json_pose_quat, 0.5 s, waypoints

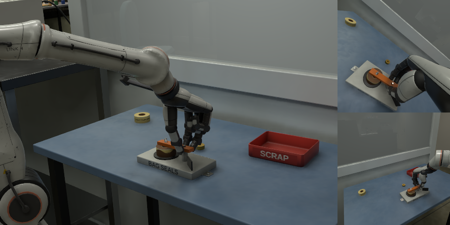R 522 -78 68, 0 0 -100, 100 5 0, 16, tips 21 49 175, 34 86 178, 8 86 177, -14 58 83, -30 58 75. Base. Camera -379 -959 569, 66 69 -30, 71 -70 -5
{"arm": {"position": [0.522, -0.078, 0.068], "rotation": [0.001, 0.687, 0.726, -0.001], "gripper": 0.016, "thumb": [0.021, 0.049, 0.175], "index": [0.034, 0.086, 0.178], "middle": [0.008, 0.086, 0.177], "ring": [-0.014, 0.058, 0.083], "little": [-0.030, 0.058, 0.075]}, "base": [0.000, 0.000, 0.000]}

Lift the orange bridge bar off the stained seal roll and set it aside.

{"arm": {"position": [0.526, -0.088, 0.104], "gripper": 0.001, "thumb": [0.024, 0.078, 0.165], "index": [0.032, 0.071, 0.172], "middle": [0.008, 0.071, 0.170], "ring": [-0.014, 0.060, 0.079], "little": [-0.031, 0.060, 0.072]}}
